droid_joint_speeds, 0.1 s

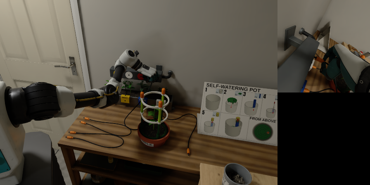R joints 44 45 49 -19 -98 92, 378 -742 224, -3 -24 -97, -59 -78 21, 0, tips 16 36 106, 19 53 108, 6 45 63, -10 44 56, -22 42 51. Torso joints 377. Base. Camera -561 -291 823, 79 -30 -54, -36 -93 0

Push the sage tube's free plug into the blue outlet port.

[0.14, -0.04, -0.17, -0.10, 0.08, -0.02, 1.00, 0.000, 0.000, 0.000, 0.000, 0.000, 0.000, 0.000, 0.000, 0.000, 0.000, 0.000, 0.000, 0.000, 0.000, 0.000, 0.000, 0.000, 0.000, 0.00]
